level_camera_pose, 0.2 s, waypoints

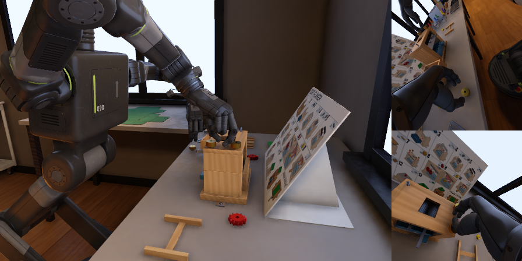R 53 211 639, 3 100 0, 92 -2 -40, 6, tips 19 48 117, 24 68 125, 6 69 125, -10 40 66, -21 39 59. L -19 319 1019, 0 100 0, -9 0 100, 37, tips 15 -21 124, 24 -73 125, 7 -73 125, -10 -40 66, -22 -39 59. Base. Camera 377, -1 28 96, 100 2 0
R513553410503600500592498460006t500500500i500500500m500500500r500500500l500500500 L495580505500600500491500600037t500500500i500500500m500500500r500500500l500500500 B500500500

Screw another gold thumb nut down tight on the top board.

R511552410500600499592500461062t479445503i500502500m501503500r500500499 L495580505500600500490500600036
